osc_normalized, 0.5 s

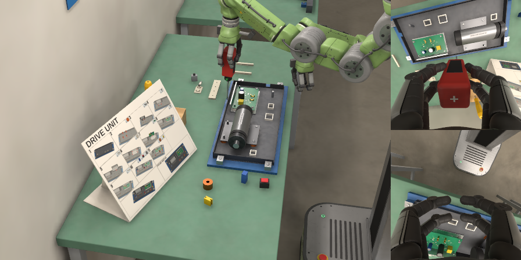R 318 -124 108, -4 -2 -100, -34 94 0, 14, tips 19 -15 131, 18 15 131, -18 15 130, -18 -15 131. L 591 8 276, 0 0 -100, 22 98 0, 33, tips 18 23 146, 18 -25 146, -18 -25 146, -18 26 146. Base. Camera 366 1680 1246, 17 -78 -61, -98 -20 -2

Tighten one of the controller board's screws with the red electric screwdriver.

[0.016, -0.006, -0.006, 0.000, 0.000, 0.000, 0.76, 0.000, 0.000, 0.000, 0.000, 0.000, 0.000, 0.000, 0.000, 0.000, 0.000, 0.000, 0.000, 0.016, -0.007, -0.008, 0.001, 0.005, 0.000, 0.72, 0.000, 0.000, 0.000, 0.000, 0.000, 0.000, 0.000, 0.000, 0.000, 0.000, 0.000, 0.000, -0.140, 0.065, -0.001]
